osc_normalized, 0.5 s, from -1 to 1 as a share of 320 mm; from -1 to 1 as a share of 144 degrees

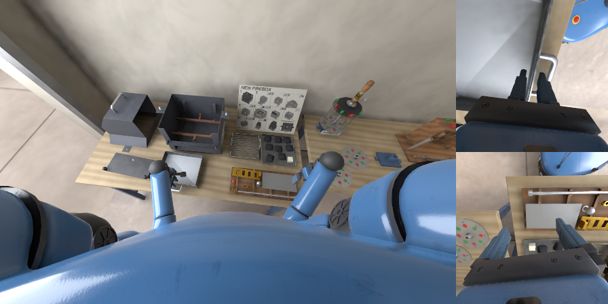R 307 -396 177, 0 0 -100, 0 100 0, 94. L 376 291 45, 0 0 -100, -98 20 0, 24. Base. Camera 95 -4 905, 48 -3 -88, -6 -100 0

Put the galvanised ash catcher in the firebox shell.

[0.000, 0.000, 0.000, 0.000, 0.000, 0.000, -1.00, -0.001, -0.002, -0.066, 0.000, 0.000, 0.000, 0.48, 0.000, 0.000, 0.000]
